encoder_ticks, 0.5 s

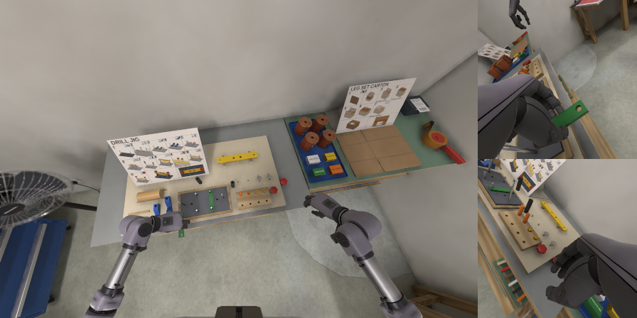R joints -34 41 129 41 -52 -14, 309 -320 187, 0 0 -100, 82 57 0, 22, tips 15 29 124, 22 66 126, 5 65 125, -11 40 66, -27 38 60. L joints -28 29 117 61 -74 -74, 238 278 102, 0 0 -100, -17 98 0, 19, tips 15 -30 124, 22 -65 125, 5 -65 125, -12 -43 55, -28 -40 51. Torso joints 638. Base. Head 0 66. Camera 219 0 928, 41 0 -91, 0 -100 0
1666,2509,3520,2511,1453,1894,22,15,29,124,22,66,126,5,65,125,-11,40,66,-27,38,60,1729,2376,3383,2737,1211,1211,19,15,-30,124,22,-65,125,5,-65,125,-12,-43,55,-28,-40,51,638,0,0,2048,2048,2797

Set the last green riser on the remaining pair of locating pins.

1664,2509,3520,2512,1454,1894,21,15,29,124,23,67,125,5,65,125,-11,40,66,-27,37,59,1954,2185,3258,2594,1042,1199,4,16,-44,120,21,-57,123,5,-58,122,-12,-42,56,-27,-40,51,638,0,0,2048,2048,2797
